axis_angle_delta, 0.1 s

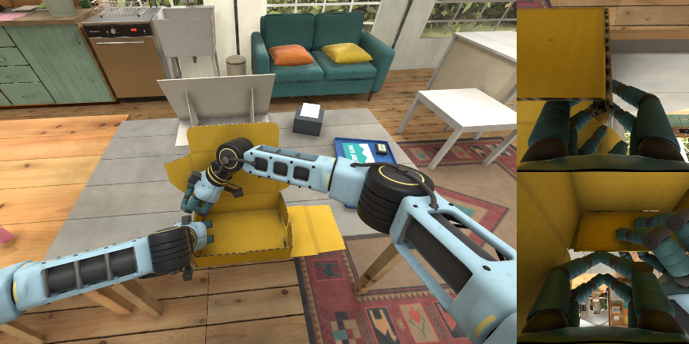R 508 138 886, 0 61 -79, -100 -1 0, 0, tips 18 -8 128, 19 1 127, -19 6 128, -19 -4 128. L 465 127 830, 61 -1 -79, 2 100 0, 3, tips 19 11 128, 19 -8 128, -19 -7 129, -19 11 129. Base. Head -6 46. Camera 134 -8 1391, 69 -7 -72, -10 -99 0

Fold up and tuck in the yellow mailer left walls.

right position: 0.0 0.2 0.6; rotation: 0.83 0.54 -0.10 0.3; thumb: 0.1 2.2 -1.2; index: 0.0 -2.9 -2.2; middle: 0.0 -3.2 -2.4; ring: 0.0 3.1 -2.3
left position: -0.1 0.1 0.1; rotation: -0.03 0.99 0.16 0.1; gripper: 0.0; thumb: 0.0 -0.1 -0.1; index: 0.0 0.1 -0.1; middle: 0.0 0.2 -0.1; ring: 0.0 -0.2 -0.1
base: 0.0 0.0 0.0
